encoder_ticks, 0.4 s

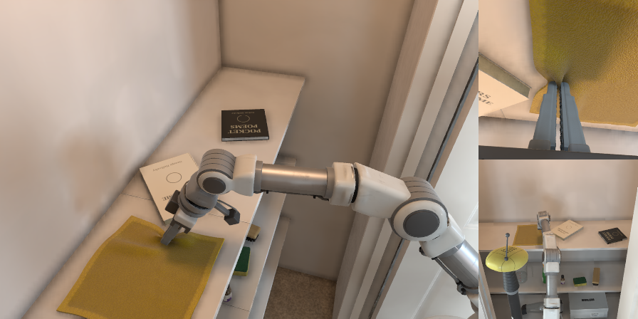R joints -42 40 19 49 -15 62 6, 475 551 18, 32 39 -86, -77 64 0, 4. Torso joints 358. Camera -46 634 648, 69 -34 -64, -46 -89 -2
1569,2502,2260,2607,1876,2756,2121,4,358

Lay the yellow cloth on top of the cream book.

1569,2502,2258,2578,1877,2781,2122,0,358
